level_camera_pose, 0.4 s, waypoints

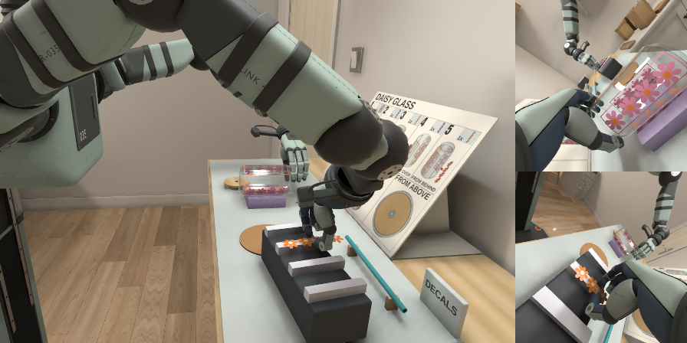R 97 276 473, -1 100 0, -29 0 96, 11, tips 14 23 91, 14 55 92, 5 37 62, -8 34 55. L 92 287 802, 5 94 -32, -17 33 93, 59, tips 12 -4 105, 18 -78 105, 4 -73 105, -10 -72 102. Base. Camera 356, 1 32 95, 100 -3 0
R524569368499600500471500596011t500500500i500500500m500500500r500500500 L523572450505594468483533593059t500500500i500500500m500500500r500500500 B500500500

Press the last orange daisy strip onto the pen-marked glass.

R524569368499600500471500596000t500502499i501494498m500500496r500500497 L523572450508582444485557581044t501486500i500512500m500501500r500501500 B500501500
